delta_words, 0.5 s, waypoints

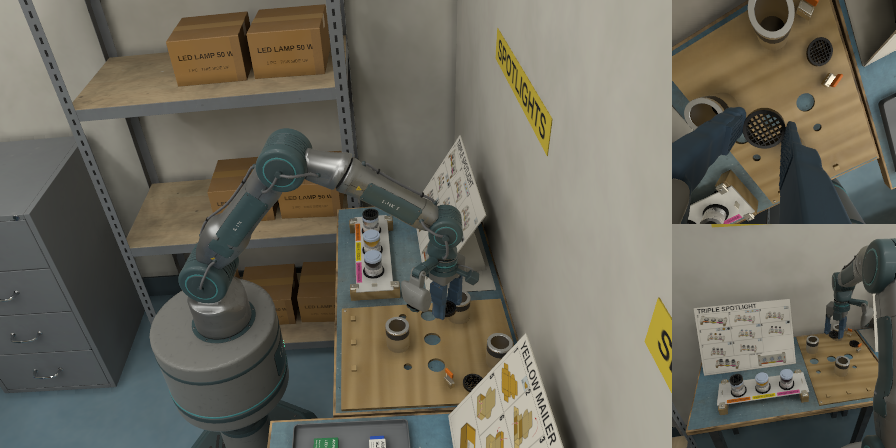R 146 1057 1029, -5 100 -6, -71 -7 -70, 47. Base. Camera 1183, -6 60 80, 99 10 0

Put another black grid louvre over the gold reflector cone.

R left 86 up 1 away 179 ccw 1 close 4 B500500500
